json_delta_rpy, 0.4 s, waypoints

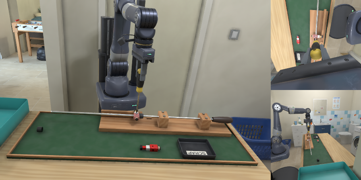R 473 -2 1040, -1 0 -100, -100 -10 1, 31. Base. Camera 1200 -271 1332, -86 30 -42, 29 95 8

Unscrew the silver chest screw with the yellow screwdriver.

{"arm": {"position": {"x": -0.4, "y": 0.0, "z": -7.7}, "rotation": {"roll": -0.1, "pitch": 0.0, "yaw": -5.5}, "grip": 0.19}, "base": {"forward": -0.1, "left": -0.1, "turn_left": 0.0}}
